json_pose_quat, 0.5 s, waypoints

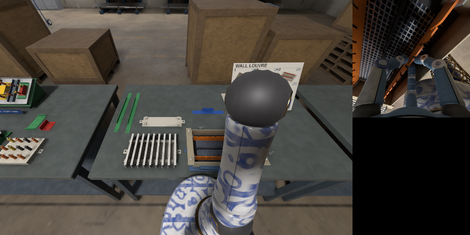R 316 -150 900, 3 5 -100, -100 0 -3, 13, tips 0 -15 146, 11 8 146, -12 8 145. Base. Head 0 49. Camera 18 151 1546, 66 0 -75, 0 -100 0
{"arm": {"position": [0.316, -0.150, 0.900], "rotation": [0.028, -0.708, 0.706, 0.006], "gripper": 0.013, "thumb": [0.000, -0.015, 0.146], "index": [0.011, 0.008, 0.146], "middle": [-0.012, 0.008, 0.145]}, "base": [0.000, 0.000, 0.000], "head": [0.002, 0.851]}

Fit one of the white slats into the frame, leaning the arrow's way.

{"arm": {"position": [0.317, -0.149, 0.930], "gripper": 0.016, "thumb": [0.000, -0.016, 0.147], "index": [0.015, 0.009, 0.146], "middle": [-0.013, 0.008, 0.147]}}
